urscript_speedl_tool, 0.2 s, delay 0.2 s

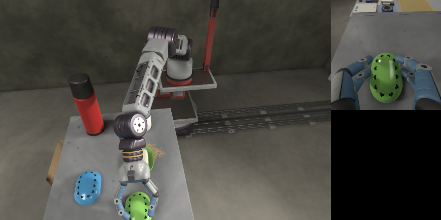R -87 654 269, 8 70 -71, -99 0 -12, 49, tips 18 -36 146, 18 28 145, -18 42 147, -18 -43 146. Base. Camera 685, -1 68 73, 100 1 0

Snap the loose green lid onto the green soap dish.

speedl(in_tool([0.026, -0.006, -0.150, 0.00, 0.00, 0.00]), a=5)
rq_move(133)
set_thumb([0.000, 0.000, 0.000])
set_index([0.000, 0.000, 0.000])
set_middle([0.000, -0.005, 0.001])
set_ring([0.000, 0.009, 0.001])
set_base([0.000, 0.000, 0.00])
